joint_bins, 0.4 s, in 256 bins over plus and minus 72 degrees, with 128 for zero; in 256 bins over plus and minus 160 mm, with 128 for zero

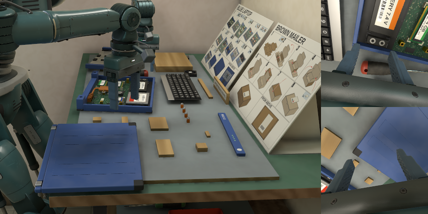R joints 83 52 -85 104 -94 90 -107, 456 -239 124, 0 0 -100, -36 -93 0, 78. L joints 102 52 -119 115 -92 69 -17, 404 224 73, 0 0 -100, -98 -19 0, 53. Torso joints 421. Base. Camera 707 -1206 506, -15 92 -37, 98 17 3

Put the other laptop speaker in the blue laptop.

128 128 128 128 128 128 128 181 134 146 126 117 133 131 128 129 129 128 128 128
